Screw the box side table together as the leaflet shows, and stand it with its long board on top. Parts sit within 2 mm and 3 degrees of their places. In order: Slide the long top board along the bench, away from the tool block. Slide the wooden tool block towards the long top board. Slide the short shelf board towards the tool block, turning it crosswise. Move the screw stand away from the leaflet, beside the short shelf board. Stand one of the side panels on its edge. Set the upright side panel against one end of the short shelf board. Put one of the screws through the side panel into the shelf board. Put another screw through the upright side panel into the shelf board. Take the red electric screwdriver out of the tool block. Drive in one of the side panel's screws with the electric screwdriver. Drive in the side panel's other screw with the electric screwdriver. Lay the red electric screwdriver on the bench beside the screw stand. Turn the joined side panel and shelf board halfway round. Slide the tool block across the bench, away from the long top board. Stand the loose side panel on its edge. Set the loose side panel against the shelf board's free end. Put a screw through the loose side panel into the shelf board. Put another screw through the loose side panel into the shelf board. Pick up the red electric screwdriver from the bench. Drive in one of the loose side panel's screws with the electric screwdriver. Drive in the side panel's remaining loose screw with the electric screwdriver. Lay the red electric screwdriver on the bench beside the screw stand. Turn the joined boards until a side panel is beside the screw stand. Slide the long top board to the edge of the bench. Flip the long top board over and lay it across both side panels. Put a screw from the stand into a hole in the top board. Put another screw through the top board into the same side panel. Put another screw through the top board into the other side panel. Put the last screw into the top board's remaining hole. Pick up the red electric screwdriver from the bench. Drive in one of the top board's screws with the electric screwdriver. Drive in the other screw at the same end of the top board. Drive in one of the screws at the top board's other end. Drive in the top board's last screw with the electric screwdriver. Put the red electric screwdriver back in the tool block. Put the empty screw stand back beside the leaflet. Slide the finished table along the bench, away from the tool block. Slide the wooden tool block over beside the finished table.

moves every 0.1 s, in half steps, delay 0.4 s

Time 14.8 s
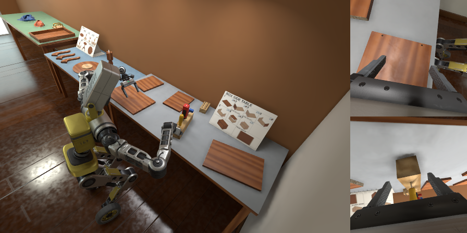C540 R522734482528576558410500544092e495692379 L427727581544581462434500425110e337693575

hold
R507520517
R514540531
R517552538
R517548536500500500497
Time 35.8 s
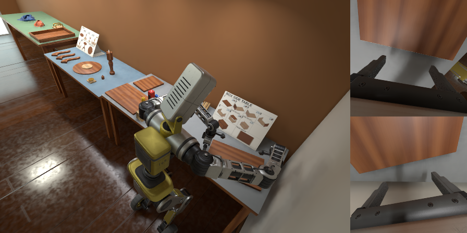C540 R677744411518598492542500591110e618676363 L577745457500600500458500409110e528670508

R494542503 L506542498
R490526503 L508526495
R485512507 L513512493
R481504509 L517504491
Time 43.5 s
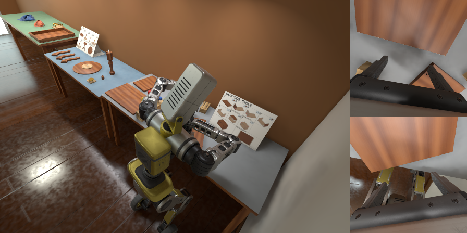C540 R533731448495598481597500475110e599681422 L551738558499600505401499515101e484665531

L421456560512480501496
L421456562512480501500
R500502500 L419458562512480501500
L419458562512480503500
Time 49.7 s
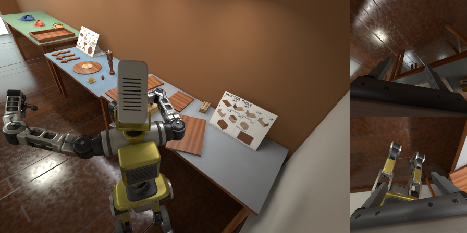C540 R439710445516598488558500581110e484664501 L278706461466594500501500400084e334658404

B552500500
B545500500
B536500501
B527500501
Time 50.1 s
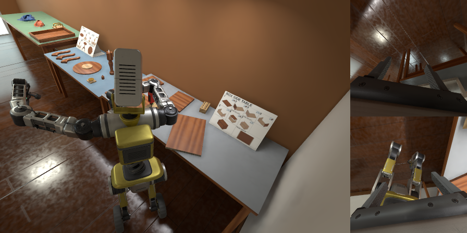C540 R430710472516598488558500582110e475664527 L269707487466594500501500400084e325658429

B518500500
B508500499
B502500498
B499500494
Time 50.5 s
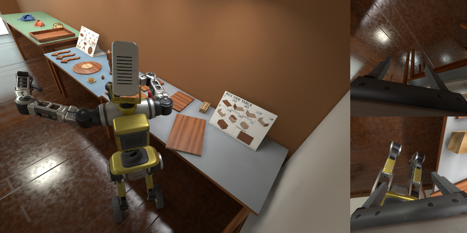C540 R424710488516598488558500582110e470664540 L263707503466594500501500400084e321658442

B500500488
B500500482
B500500477
L500500502 B500500472
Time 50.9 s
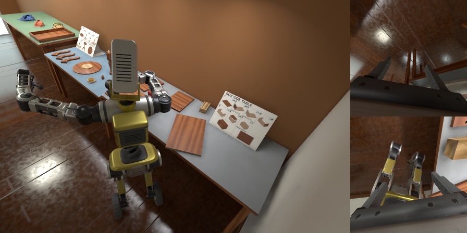C540 R423710492516598488558500581110e469664545 L262706508466594500501500400084e319658448

B501500466
L502500502 B501500461
L502500502 B500500456
B500500452
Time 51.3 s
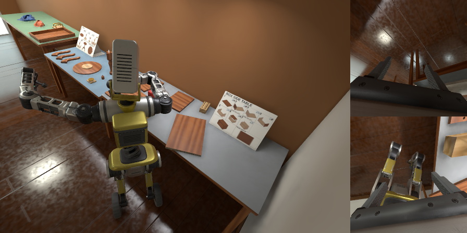C540 R425710493515598487563500578110e476664543 L266706518466594502495500400084e320658456

B500500447
B500500443
B500500438
L502498500 B500500435
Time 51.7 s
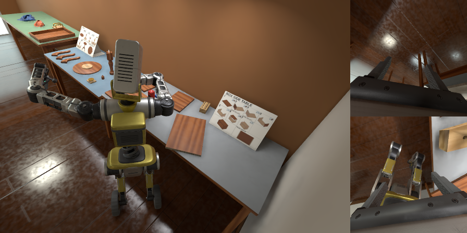C540 R431710496514598486572500570110e488664539 L276706541467594506483500401084e322658473

L502500502 B500500431
B500500428
R502500500 B500500425
B500500422
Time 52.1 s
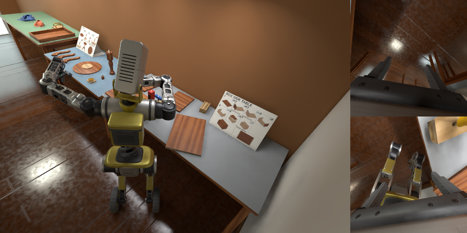C540 R440710499511598483583500556110e504664530 L295706570468594512466500406084e329658496

B500500420
B500500418
B500500416
B500500414
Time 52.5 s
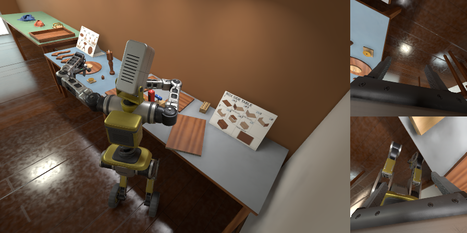C540 R452710499507598481593500537110e522664516 L326707600471594518446500416084e343658521

L502498500500502500500 B500500414
B500500413
B500500413
L500500500 B500500413
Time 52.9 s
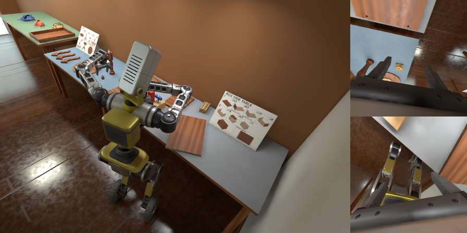C540 R465710497502598480599500513110e537664496 L368707626477594525427500431084e366658545

B500500413
B500500414
B500500415
B500500417
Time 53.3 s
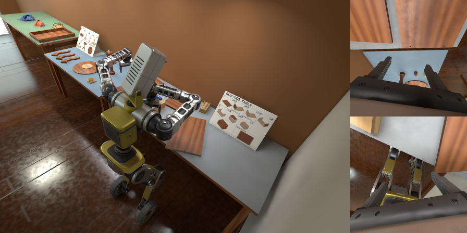C540 R478710491497598480599500487110e547664471 L418706641484594530412500453084e394658564

B500500418
B500500420
B500500423
B500500426
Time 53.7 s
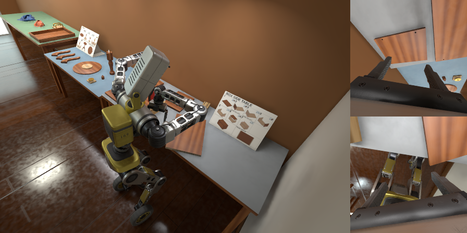C540 R489710482492598482592500462110e550664446 L468706643492594533403500477084e426658574

B500500429
L498500500 B500500432
B500500436
B500500440
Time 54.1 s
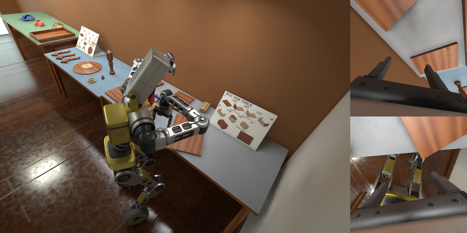C540 R496710472488598484581500441110e547664422 L514706632500594534400500501084e456658576

B500500444
L500500502 B500500448
B500500453
B500500458
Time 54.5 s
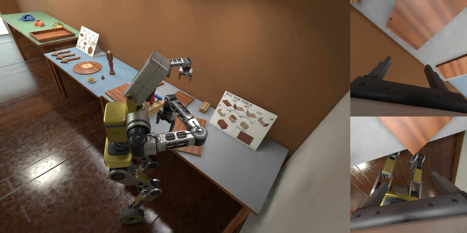C540 R500710462485598487567500426110e541664404 L550706616507594533402500521084e481658572

R500500502 L498500500 B500500462
B500500467
B500500473
L500500502 B500500479
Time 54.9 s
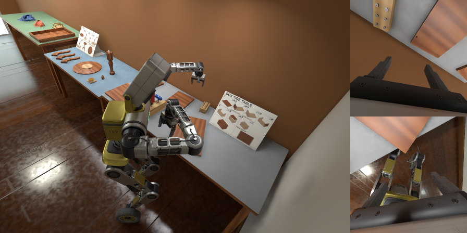C540 R502710454483598489556500417110e534664391 L574706599512594532406500535084e499658566

L500500502500498500500 B500500484
L498500502 B500500489
Le498492500
hold
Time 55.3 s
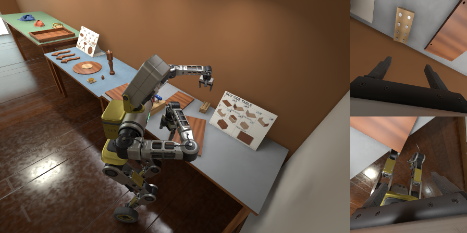C540 R503710449482598491548500412110e529664384 L588706587515594531410500544084e509658562

hold
hold
L504542496
L506584495500502500500
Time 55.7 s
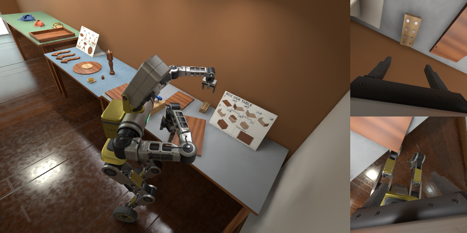C540 R503710448482598491545500411110e528664383 L591706583515594530411500545084e511657560

L508604495
L509600493500504500500
L507600491
L507594493500502498500
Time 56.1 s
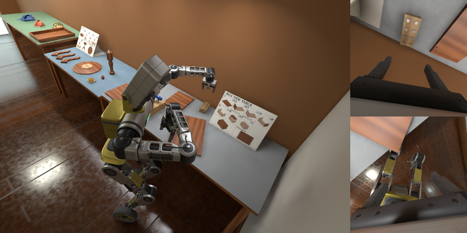C540 R503710448482598491545500411110e528664383 L591712583515594530411500545084e511660560

L504558496
L502518498
L500500500
hold
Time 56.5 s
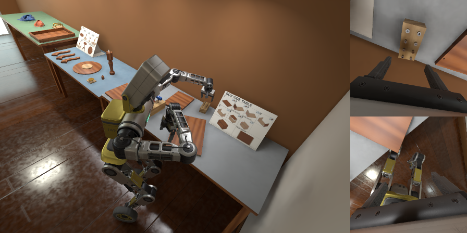C540 R503710448482598491545500411110e528664383 L593734581516594530412499547084e515667558

L500504500
L500522500
L500544500500500500497
L500554500
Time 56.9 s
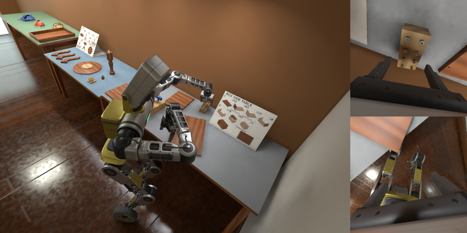C540 R503710448482598491545500411110e528664383 L594739581517594530412500548084e515668558

L500554500500500500496
L500544500
L500532500
hold
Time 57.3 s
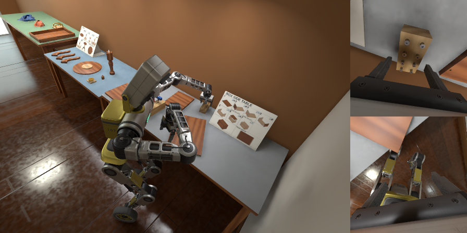C540 R503710448482598491545500411110e528664383 L594745581517594530412500548081e517671557

L500504500
hold
L500500500500498500489
hold
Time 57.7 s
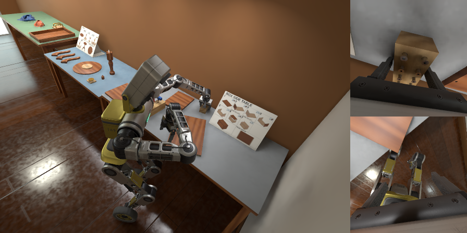C540 R503710448482598491545500411110e528664383 L593754581516594530412500548077e519674555

hold
hold
L500500500500500500484
hold
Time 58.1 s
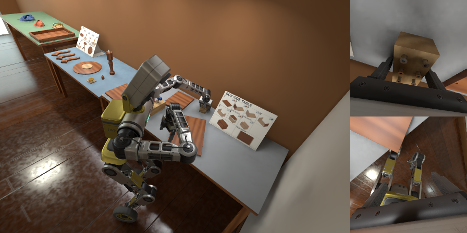C540 R503710448482598491545500411110e528664383 L594754581516594530412500547066e519674555

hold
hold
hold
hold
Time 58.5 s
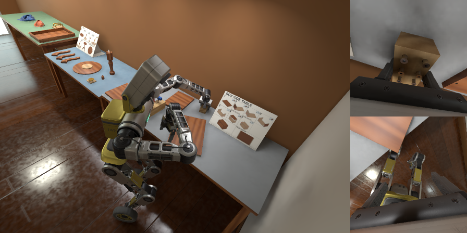C540 R503710448482598491545500411110e528664383 L593754581516594530412500547059e519674555

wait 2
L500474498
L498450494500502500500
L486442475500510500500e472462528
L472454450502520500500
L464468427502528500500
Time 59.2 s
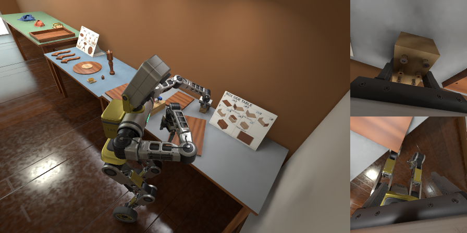C540 R503710448482598491545500411110e528664383 L593752581516594530412500547060e518673555

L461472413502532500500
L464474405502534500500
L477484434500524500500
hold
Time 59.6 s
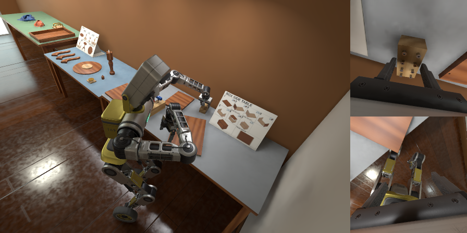C540 R503710448482598491545500411110e528664383 L589742571520593529419500558050e510667562

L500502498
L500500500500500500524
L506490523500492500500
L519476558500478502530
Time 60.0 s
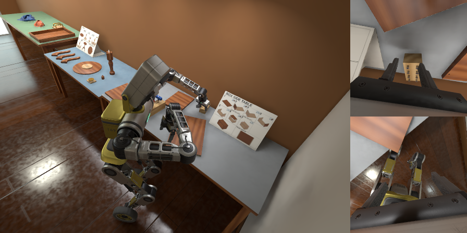C540 R503710448482598491545500411110e528664383 L583738558526593526429500571050e504666565

L532484581498470502500
L539508583498470502500
L536532571498476500500
L530546553498482500496
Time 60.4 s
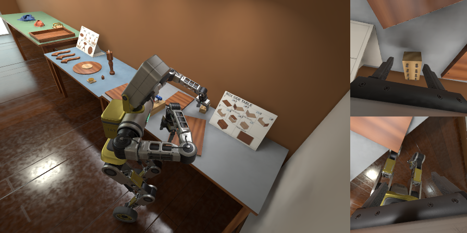C540 R503710448482598491545500411110e528664383 L585736564523593528424499565085e505665565

L517554534500490500500
L507558513500496498497
L500554502
L500546500
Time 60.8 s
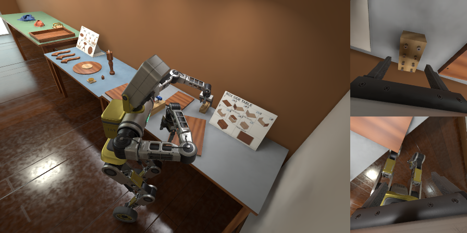C540 R503710448482598491545500411110e528664383 L593741579517594529414500550081e515668559

L500530500
hold
L500502500
L500500500500500500489
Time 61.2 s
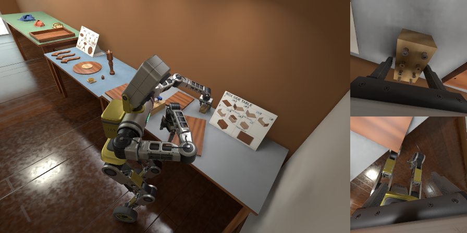C540 R503710448482598491545500411110e528664383 L594752581517594530413500549078e518673555

hold
L500500500500500500479
hold
hold
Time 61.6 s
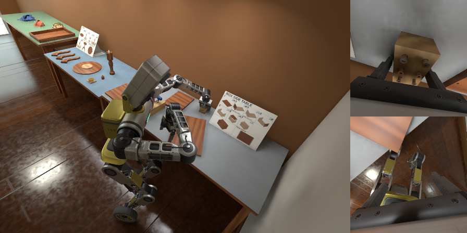C540 R503710448482598491545500411110e528664383 L594754581517594530413500549067e518674555

hold
hold
hold
L500474500
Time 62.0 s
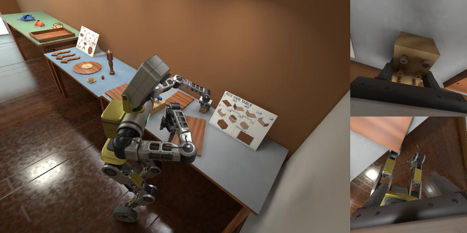C540 R503710448482598491545500411110e528664383 L594754581517594530413500549060e518674555

L496450496500502500500
L488446473500508500500
L476458446502516500500
Re500500498 L468470423502522498500e457474531
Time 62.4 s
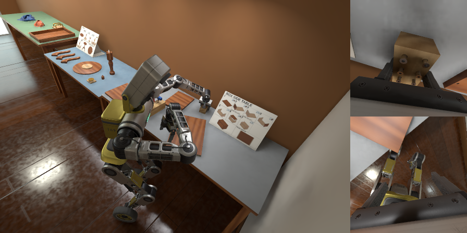C540 R503710448482598491545500411110e528664383 L594754580517594530413500549060e518674555

L461478409502526498500
L462482401502528500500
L464482401502530500500
L468480399500530500500
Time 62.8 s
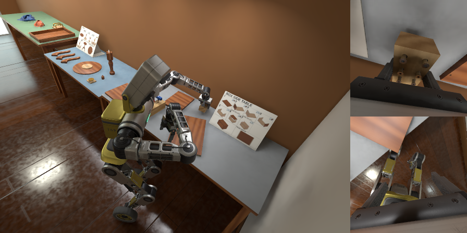C540 R503710448482598491545500411110e528664383 L589743571521593529418500558060e510667562

L468480397500530500500
L472480395500532500500
L476482396500532500500e513490491
L481482394500532502500e527488484
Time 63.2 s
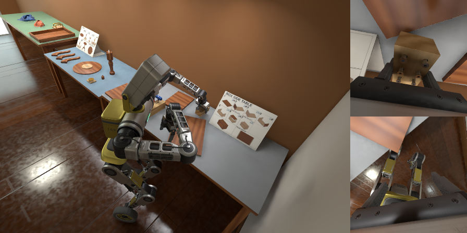C540 R503710448482598491545500411110e528664383 L581740550527593525433500574060e504666565

L485482394500532502500e536486477
L489484393500532502500
L495486393500532502500
L501488392500532502500
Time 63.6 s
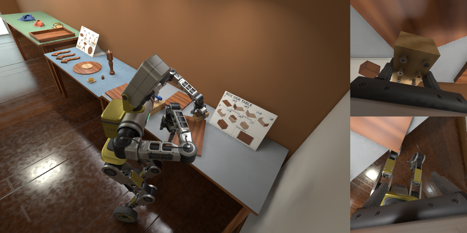C540 R503710448482598491545500411110e528664383 L576736527532593519452499588060e507664564

L505492392500534502500
L511494391500534502500
L515496391500534502500
L517502393500534502500e556492430
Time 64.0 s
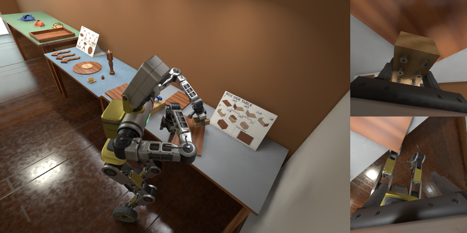C540 R503710448482598491545500411110e528665383 L574733504534593511474498597060e517662556

L521506395500534502500
L523510393500534502500
L521512393500534502500
L519516395500534500500
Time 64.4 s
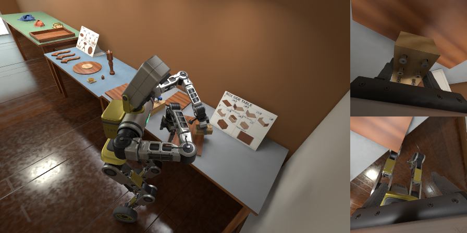C540 R503710448482598491545500411110e528665383 L577733481534594503499498600060e530660542

L518518397498534500500
L518522397498534500500
L516526397498534500500
L512528397498534500500
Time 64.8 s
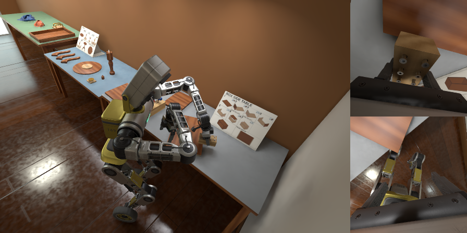C540 R503710448482598491545500411110e528665383 L582736458533594494524497597060e539662525

L510528397496534500500
L510528397496534500500
L508528404496532500500
L505518442498520498500
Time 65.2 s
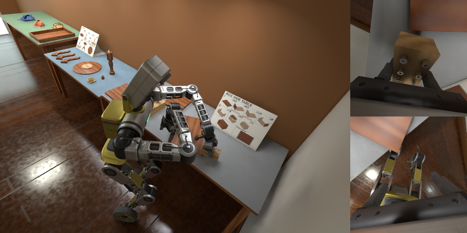C540 R503710448482598491545500411110e528665383 L585742436529594485548499588060e544668508

L501506482
hold
hold
hold
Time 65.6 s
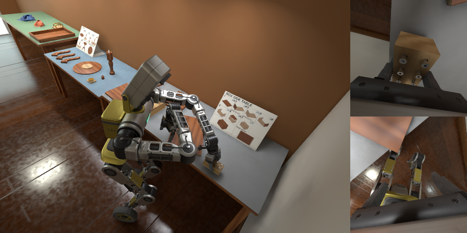C540 R503710448482598491545500411110e528665383 L586748417525594477566500575060e543675492

hold
L502496502
hold
hold
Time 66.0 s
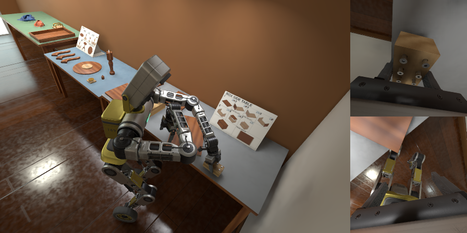C540 R503710448482598491545500411110e528665383 L586748417526594477566500575060e543675492

hold
L500518500
L500536500
L500534500
L500516500
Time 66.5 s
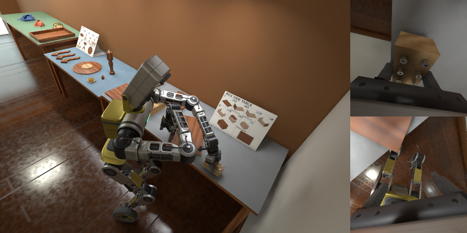C540 R503710448482598491545500411110e528665383 L586748417526594477566500575060e544675492

L498506500
L498502500500500500520
hold
hold
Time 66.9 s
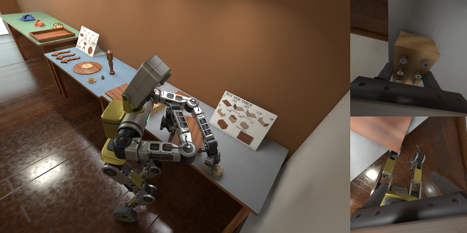C540 R503710448482598491545500411110e528665383 L587754417526594477566500576060e543679491

hold
hold
hold
L500494500
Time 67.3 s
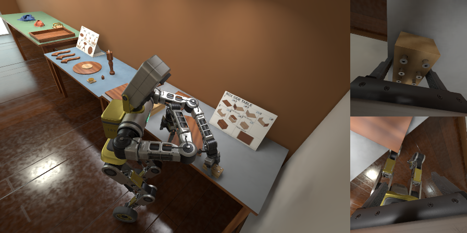C540 R503710448482598491545500411110e528665383 L587754417526594477566500575080e543679491

R506502497500496498473 L500486500
R542510481503480484500 L500460500
R579518464507462468468 L500438502500500500504
R598520456509454463500 L503432512498494500500
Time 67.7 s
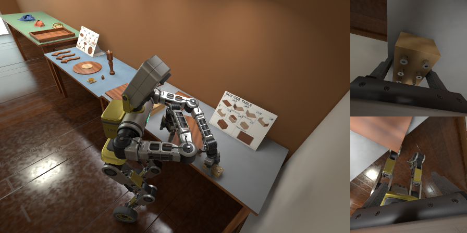C540 R503710448482598491545500411110e528665383 L586754417526594478566500575080e543679491

R600522454511452463474 L502442530494486502510e505460539
R600524456509452465500 L501458558488470501500
R598526458507450464476 L501472584486458501511
R597530464507450466500 L502480598484452503500
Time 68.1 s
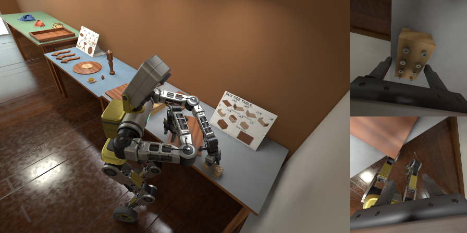C540 R514713443499600493561495421057e527664374 L586744417526594477565500576084e544672494

R597532468505448468495 L504480599482452503505
R596538478499448468500 L504480599482452503500
R595544488495450467500e483518468 L504480601482450503500
R592550501491452467500e495518492 L504480601484450501500
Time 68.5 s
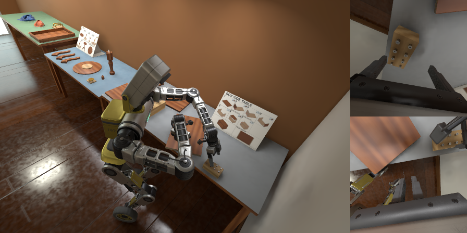C540 R535719434525597504582481446003e521667357 L587736431532592476545508589105e543666512

R583552511489456467500 L503482593486454501500
R551534512492472479500 L501488556490472501500
L500496520496490502500
R502500504500500498500
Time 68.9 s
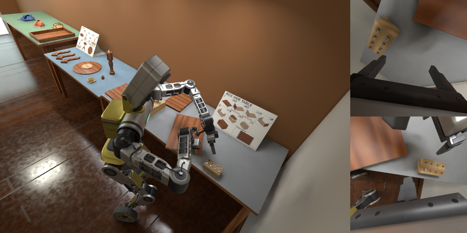C540 R556727429543589515589460480000e517671351 L588731453539589476510521597110e536665532

hold
hold
R498500500
hold
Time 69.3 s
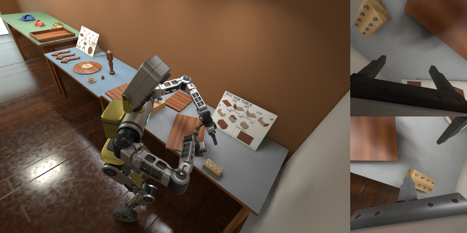C540 R565733431551584519586449497000e518674352 L588729463542588478493527596110e533665538

R500500500 L500500498
hold
hold
hold
